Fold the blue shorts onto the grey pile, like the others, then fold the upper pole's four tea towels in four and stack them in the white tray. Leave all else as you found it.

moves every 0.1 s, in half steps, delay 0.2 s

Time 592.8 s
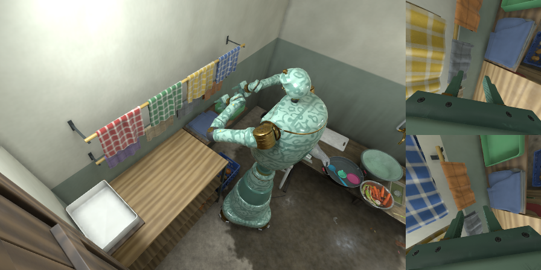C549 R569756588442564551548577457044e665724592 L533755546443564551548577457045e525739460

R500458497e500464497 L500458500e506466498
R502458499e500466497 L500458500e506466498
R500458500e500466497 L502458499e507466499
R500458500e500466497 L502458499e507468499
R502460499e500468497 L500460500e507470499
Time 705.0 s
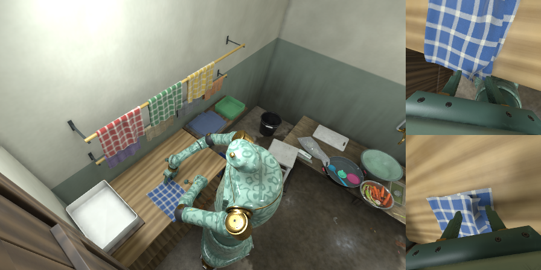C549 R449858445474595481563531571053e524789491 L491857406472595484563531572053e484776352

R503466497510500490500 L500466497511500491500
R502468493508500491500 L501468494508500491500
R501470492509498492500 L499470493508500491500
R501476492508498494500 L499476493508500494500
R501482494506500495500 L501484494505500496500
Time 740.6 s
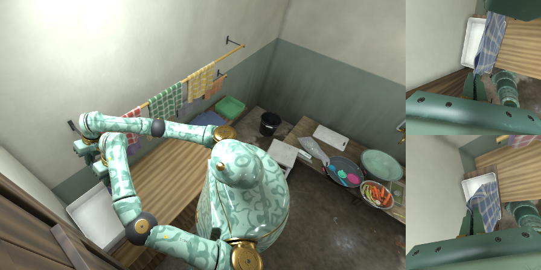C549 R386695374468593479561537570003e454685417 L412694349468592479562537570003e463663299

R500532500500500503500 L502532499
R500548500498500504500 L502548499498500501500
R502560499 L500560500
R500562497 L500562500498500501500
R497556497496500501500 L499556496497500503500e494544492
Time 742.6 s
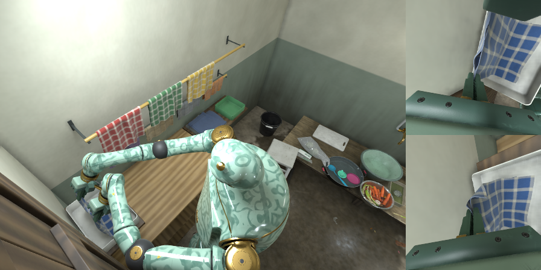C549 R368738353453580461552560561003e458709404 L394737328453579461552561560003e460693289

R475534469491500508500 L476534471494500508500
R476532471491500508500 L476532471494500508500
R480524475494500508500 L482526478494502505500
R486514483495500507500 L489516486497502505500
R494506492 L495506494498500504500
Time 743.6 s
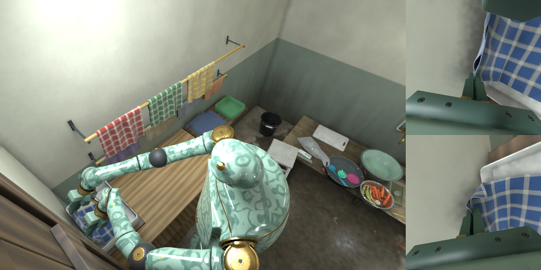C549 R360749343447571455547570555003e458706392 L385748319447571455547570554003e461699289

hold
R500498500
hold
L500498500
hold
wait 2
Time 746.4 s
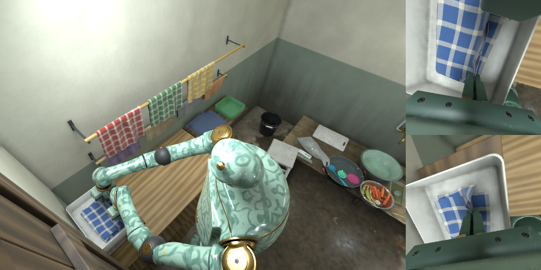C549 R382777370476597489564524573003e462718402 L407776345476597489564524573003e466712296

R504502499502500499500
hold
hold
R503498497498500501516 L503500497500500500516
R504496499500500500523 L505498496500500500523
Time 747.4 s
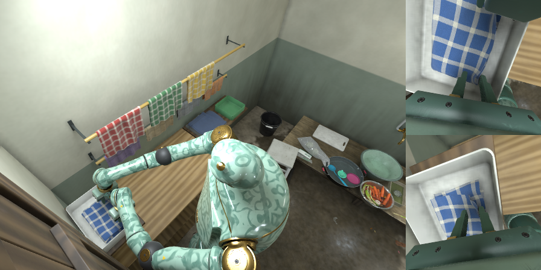C549 R385772370480598493565519574026e462718404 L410771345480598493564518574029e464710292

R504446502502500499503 L503446503500500497504
R504446502 L503446503500500500500
R504446502500500500504 L504446502498500501503
R505448503497500500500 L505448503
R507448505497500500503 L507448505498500501504
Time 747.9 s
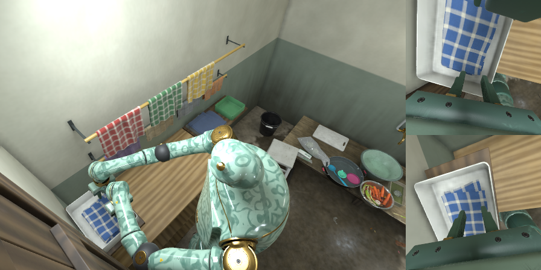C549 R385757371480598494565518574039e460714407 L411756346480598494565518574039e462703290

R508446506498500501500 L509448505497500503500
R511448507498500501500 L509448505496500501500
R511460507498500501500 L508458504
R508474504 L508472504498500501500
R504486502 L504486502
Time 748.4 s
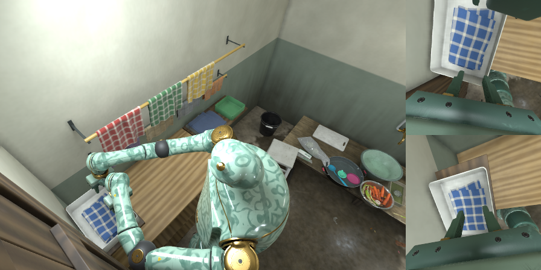C549 R387744372479597492565521573042e459712411 L413743347479597492564520574043e460696290

R502494499500500500503
hold
hold
R501500502
hold
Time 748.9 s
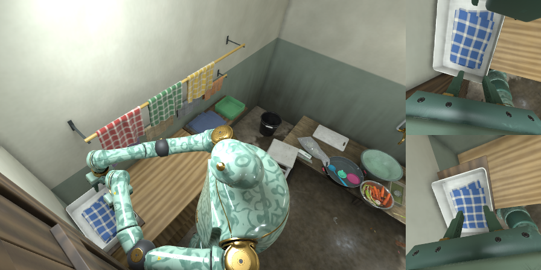C549 R388742373478597492565521574045e459712411 L413742348478597491564521574043e460695290

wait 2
R512488511496502501500 L511488504497504500503
R522476524494506502500 L520476509496508501504
R534464539493510504500 L531462516493510504500
R542456548491514502503 L536454519490512503500
R545454551488516502500 L539452520490514503500
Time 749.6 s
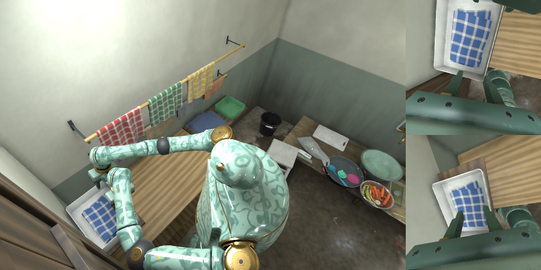C549 R392738377476596489567525570045e461714418 L416737349477597489567524570047e460692290

R543454550488516502505 L539452520490516503503
R545454549490514500500 L538452518490516503500
R545452551490514500500 L540452517490514503500
R545452551488514502500 L541452518488514502500
R543454550490514503500 L538454518490514500500
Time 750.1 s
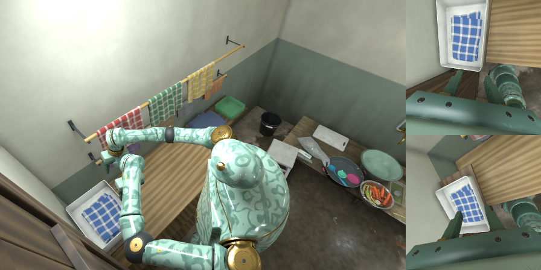C549 R403725391471594483575533557050e467712437 L427724355471594484575533557050e460680294

R534464539493512501500 L530464514493512501500
R524474527494508499503 L520474509494508502503
R512486511 L510486502
hold
L500500500
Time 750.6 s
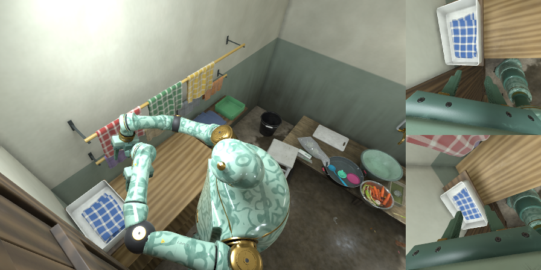C549 R411717400468593480579538548053e473707449 L434716358468593480579538548053e461672298

hold
hold
hold
B500499499
B498496497
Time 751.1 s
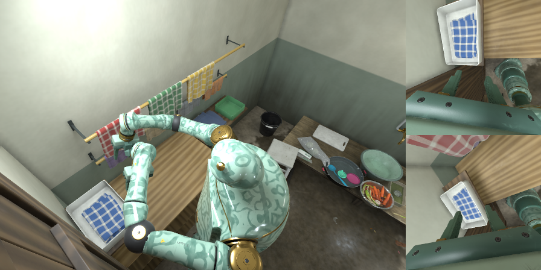C549 R411717400468593480579538548053e473707449 L434716358468593480579537548053e461672298

B495492493
B492488489
B489484485
B487480482
B485476479
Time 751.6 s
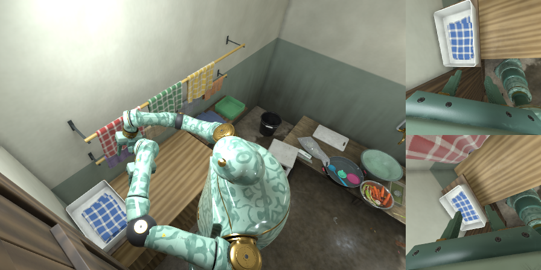C549 R415717409468593481581537545053e480707456 L437716367468593482581537546053e463672306

B483473477
B481470474
B479469472
B478467470
B477466469
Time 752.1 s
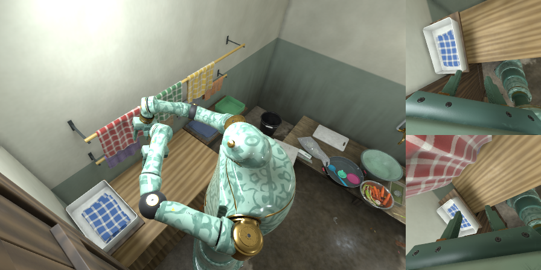C549 R431717435466593484585537538053e499707476 L449716391466593484585537538053e469672328

B477465469
B477465469
B477465469
B478467470
B479469471
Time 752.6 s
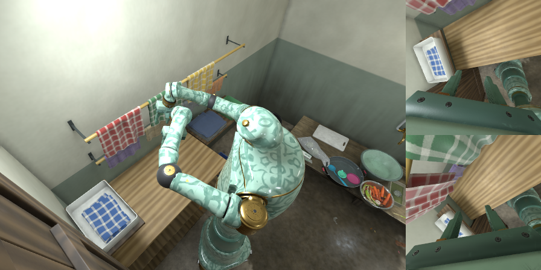C549 R457717469464593489589538527053e527707499 L469716423464593489589537527053e480672355

B480470473
B483473476
B485476478
B486479481
B489482485
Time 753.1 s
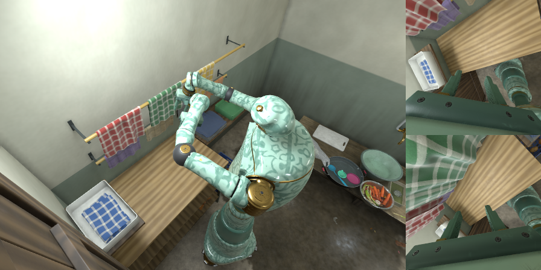C549 R477717490463593492591538519053e552707515 L485716443463593492591537519053e491672377

B492487488
B494491492
B497495496
B499497498
B500494496
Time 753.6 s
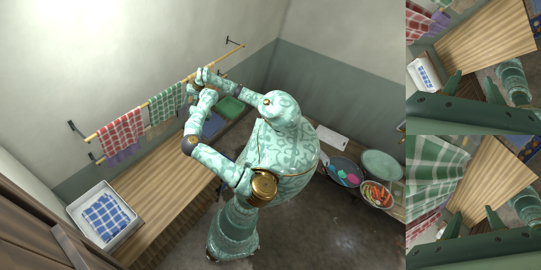C549 R487717498463593493591538515053e563707521 L493716451463593493591537516053e496672385

B500489492
B500483487
B500477483
B500471480
B499467477
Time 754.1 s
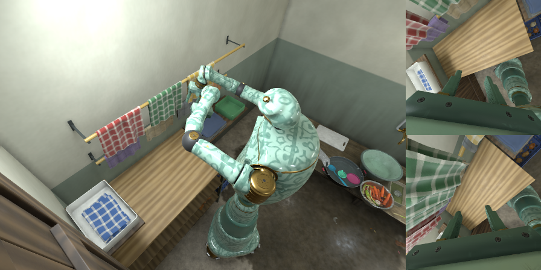C549 R493717508463593495592537512053e570707529 L497716461463593495592537512053e498672395

B499463474
B499459471
B499456469
B498455468
B498453466
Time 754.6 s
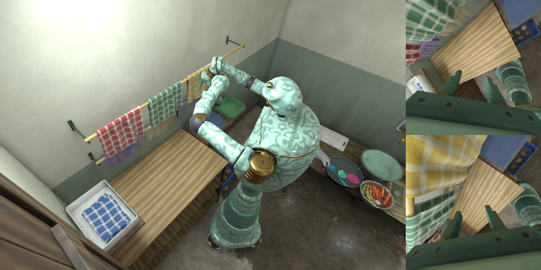C549 R512717536463593499593537503053e591707549 L511716489463593499593537503053e506672423

B499453466
B499453467
B498454468
B498456469
B499459471
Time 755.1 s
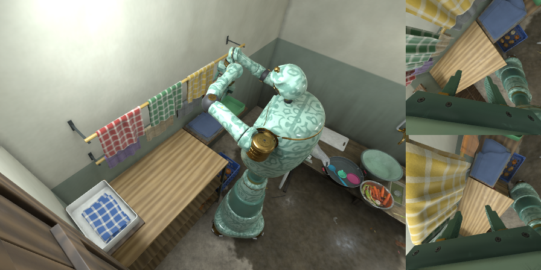C549 R540717568463593503592538491053e619707570 L533716521463593503592537491053e519672456

B499463473
B499467477
B500471480
B500476483
B500482487
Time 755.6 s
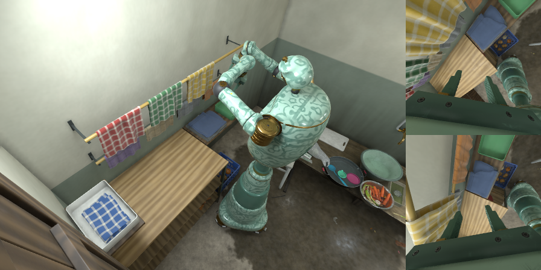C549 R563717590463593507591538482053e643707584 L553716543463593507591537482053e532672480

B500488492
B500494496
hold
hold
hold
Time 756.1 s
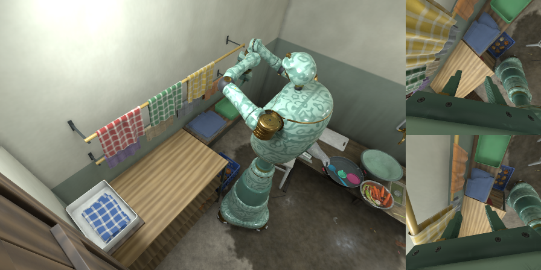C549 R571717596463593508590538480053e650707588 L559716550463593508591537480053e537672487

hold
hold
hold
hold
R491492489501504502500 L484492490501504502500
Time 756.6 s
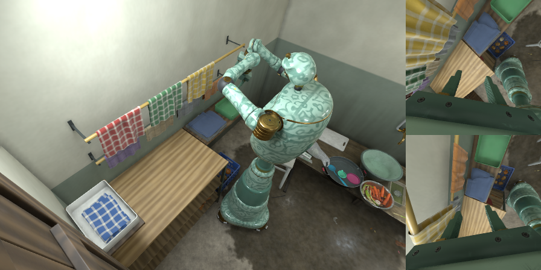C549 R571717595463593508590538480053e650707588 L558716550464593508591537480053e536672487

R482484481501510502500 L466486484501510502500
R473476470501514502500 L447478476501514502500
R465472464503516503500 L435474471503516503500
R463470463503518503500 L430470472501518504500
R464468465501518504500 L431470476501518504500e455510454
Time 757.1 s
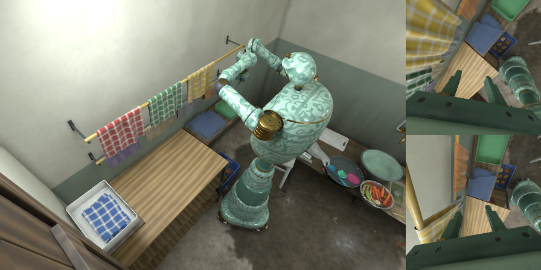C549 R565713590462592513587540472053e645703588 L548712545463592513588539472053e527671480

R466466468501518504500 L434468479501518504500e459514456
R466466471501518504500 L434468482501518504500e464516459
R466466474502518506500 L433466485502518506500
R467466475503518503500 L433468487504518505500
R467464475503518503500 L434466489503518503500
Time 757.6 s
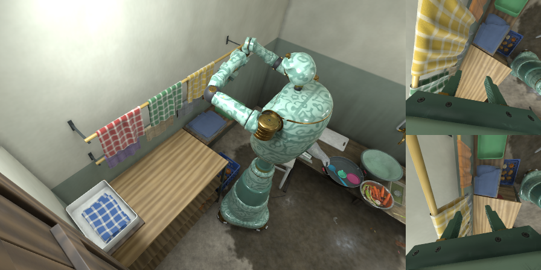C549 R555704582462590520580543458053e634694587 L530703539462590520580543458053e517675468

R465462477503516503500e457462486 L433464490501516502500
R458458480501514502500e448464478 L430458490501514502500
R452454485499512498500e444454473 L429456488500512500500
R445452493499512498500 L430454493500512500500
R446460503500512500500 L433460500500512500500
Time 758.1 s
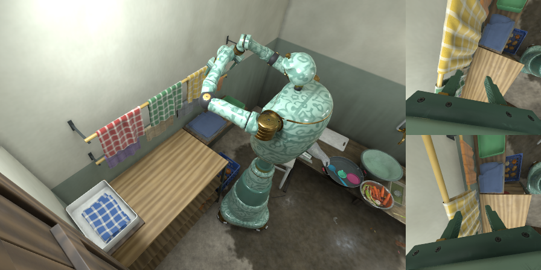C549 R543692576465590527572544446053e621682582 L509691536465590527572544446053e512677461

R449470513498510501500 L439470514499510498500
R453486525496508498500 L447486527497508497500e518504532
R453502538496504495500 L450502540496504495500e529506548
R451516545495500494500 L454516545493502495500
R459522538495500494500 L463522537493500495500
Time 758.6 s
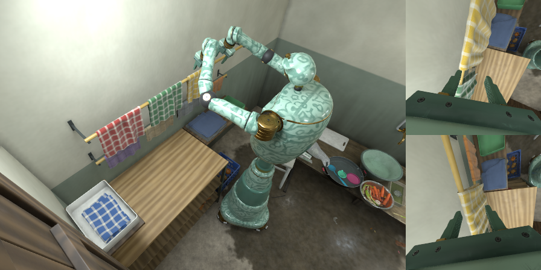C549 R530687581470591527569540440053e608675572 L494686541470592527569540440053e515677466

R470520527496500495500 L475518526497498497500
R484508513 L489508512
L500500503501500502500
hold
hold
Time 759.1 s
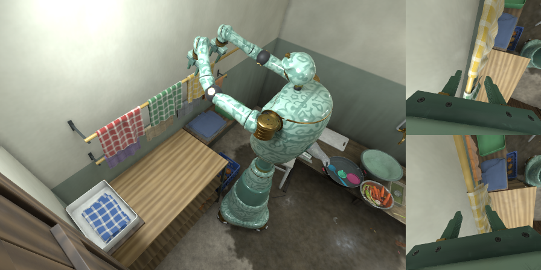C549 R523691587473594523570535438053e601673565 L488690546473593524570535438053e521675473

R501502502
hold
R500500500 L500500500
hold
hold
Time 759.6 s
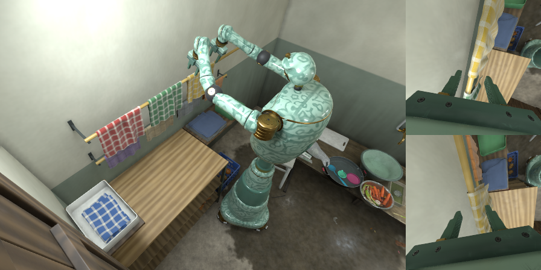C549 R523691588473593524570536439053e601674566 L488691547473593524570536438053e521675474

hold
hold
R500506503 L500506503
R498514504500500500506 L499514506500500500506
R496524508 L499524508
R496530511500500500503 L498528510500500500503
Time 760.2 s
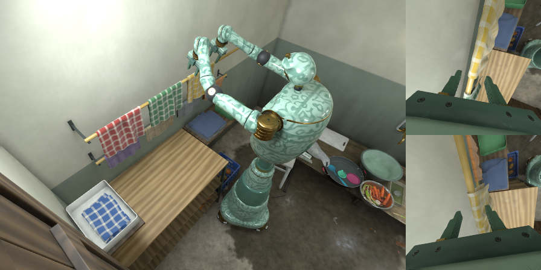C549 R523693588473593524570536439059e601675566 L488692547473593524570536439059e521676474

R495532509 L495532509
R492530509 L493532511
R491532508 L494530508
R492530506 L492530506
R494524505 L494524505
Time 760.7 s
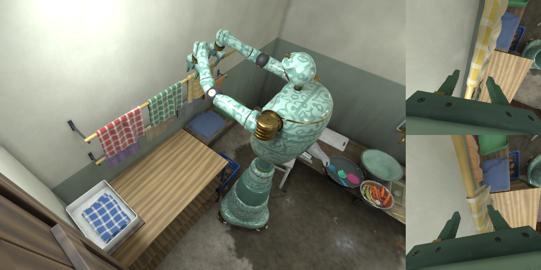C549 R521702591473593523571536439062e601679566 L486700550473593524570536438062e522680475

R497516503 L497516505
R500508500 L498508501
hold
R500498497
hold
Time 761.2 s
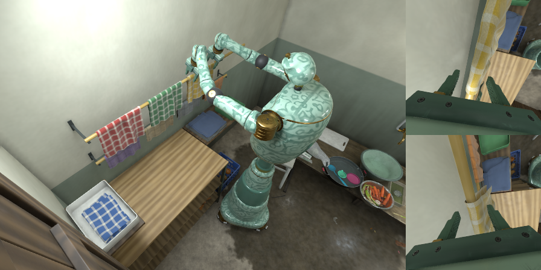C549 R520706592473593524570536439062e601681565 L485705551473593524570536438062e522682476

hold
hold
R503498500
hold
R503500500
hold
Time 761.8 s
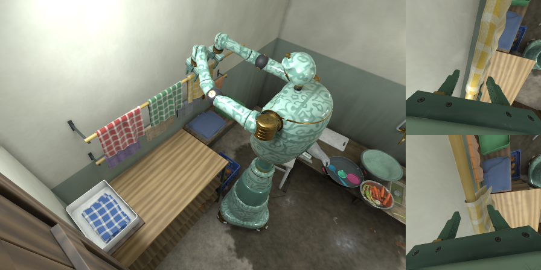C549 R520705592473593524570536439062e601681565 L485705551473593524570536438062e522682476

hold
hold
R502498499500500500497 L502498499500500500497
hold
R502498499500500500497 L502498499500500500497
hold
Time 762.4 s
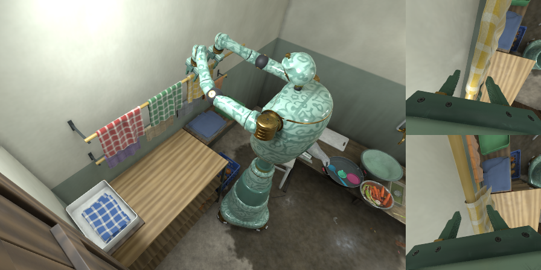C549 R520706592473593524570536439056e601681566 L485705551473593524570536438056e522681476

R500500500500500500497 L502500499500500500497
hold
R502498499500500500497 L502500499500500500497
hold
R502498499500500500497 L502498499500500500497
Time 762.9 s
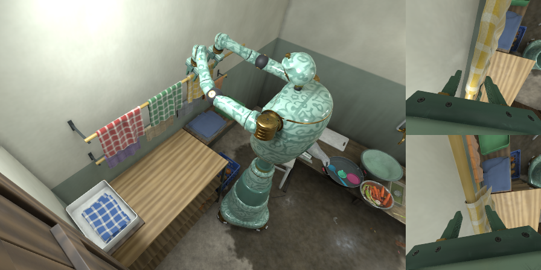C549 R520706592473593524570536439050e601681565 L485705551473593524570536438050e522682476

hold
R500500497500500500497 L500498500500500500497
hold
R502500499500500500497 L502498499501500502497
hold
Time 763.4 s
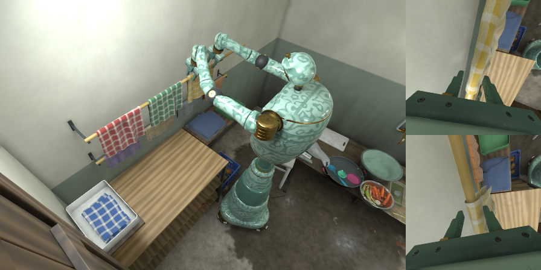C549 R520706592473593523571536439041e601681565 L485705551473593524570536438041e523681476

R502498499500500500497 L502500499500500500497
hold
R500498500500500500497 L502498499500500500497
hold
R502498499500500500497 L502500499500500500497
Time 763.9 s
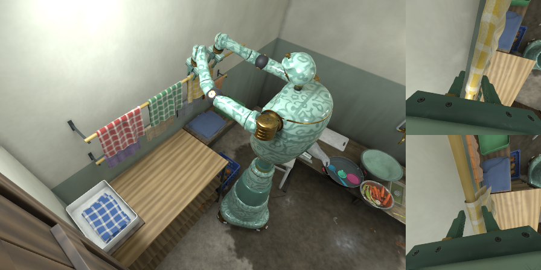C549 R520706592473594523571535439035e600681565 L485704551473593524570536439035e522682475

hold
R502500499501500502497 L500500500500500500497
L500498500
R500500500500500500497 L502498499500500500497
hold
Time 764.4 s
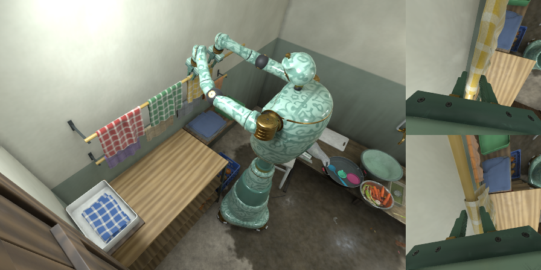C549 R520706592473593524570536439029e601681566 L485705551473593524570536439029e522682476

R500498500500500500497 L500500500500500500497
hold
R500498503500500500497 L500500500500500500497
hold
R498498501501500502497 L498500501500500500497
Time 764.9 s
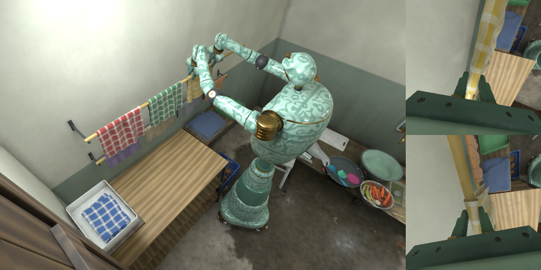C549 R520706592473594523571535439023e601681565 L485704551473593524570536439023e522682475

hold
hold
hold
hold
hold
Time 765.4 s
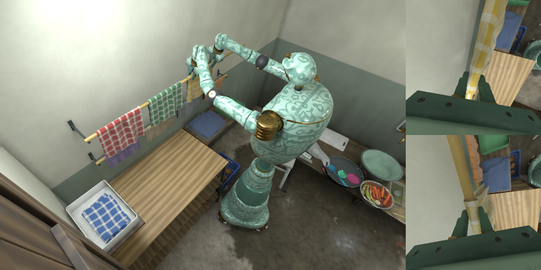C549 R520706591473593524570536439023e601681566 L485704551473593524570536439023e522682476

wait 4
R498494501 L500498500
R498492501 L500494500
R500490500 L502492499
R501488502500500500497 L502492499500500500497
R501488502 L502492499
